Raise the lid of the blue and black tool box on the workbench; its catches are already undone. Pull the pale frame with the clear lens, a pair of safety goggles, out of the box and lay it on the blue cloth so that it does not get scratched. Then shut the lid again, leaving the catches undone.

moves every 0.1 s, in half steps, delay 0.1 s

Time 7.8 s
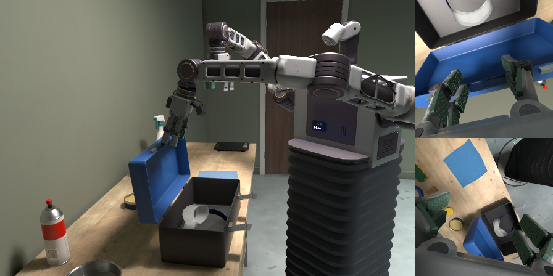C515 R513543596499600500557500418112e563510682 L474573517468594508480501402069e588523480

R493542461497548496500e493464473 L504502500
R492548453495558493489e492460469
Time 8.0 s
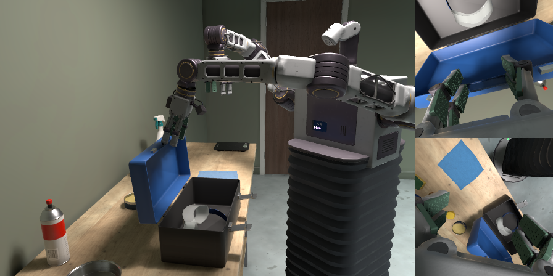C515 R512548593502600499543498410110e562508680 L474573517469595508480501402069e588523481

R494554451495562493500e488462464
R496554451495564493496e484464464
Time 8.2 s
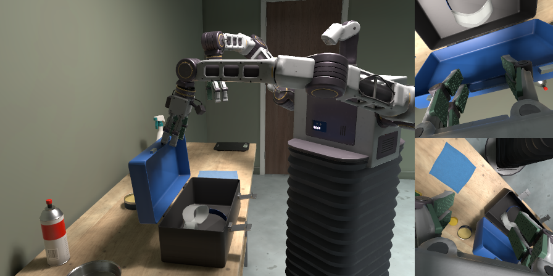C515 R511553588504600497522496403101e562503677 L473573517469595508480501402069e588523481

R494554451495564493500e483466462
R492552451495564493496e479470461
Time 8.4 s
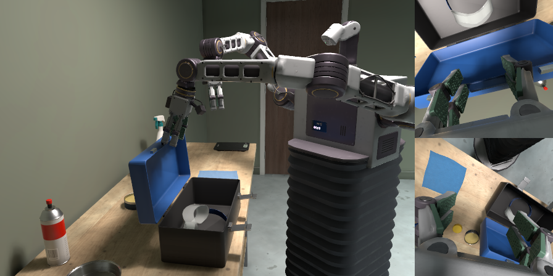C515 R510560582506600494498494400097e561499673 L474573517469595508480501402069e588523481

R492554451495562495500e463492471
R492554451493562495496e461494471
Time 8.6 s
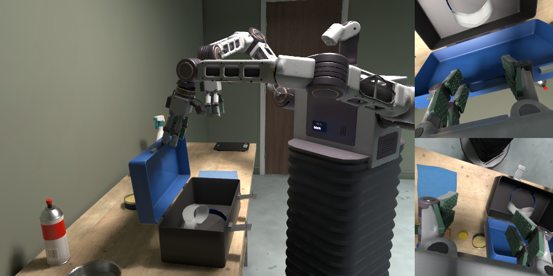C515 R508566577507599492475494403092e559496668 L474573517469595508480501402069e588523481

R492554451493564493500e457498471
R492554451495564493496e456500468
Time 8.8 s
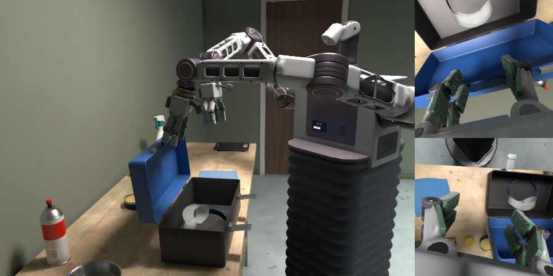C515 R507572572506599488454492412088e555495665 L474573517469595508480501402069e588523481

R492554451495564493500e454504468 L506502499
R492554451493564495496e456502464
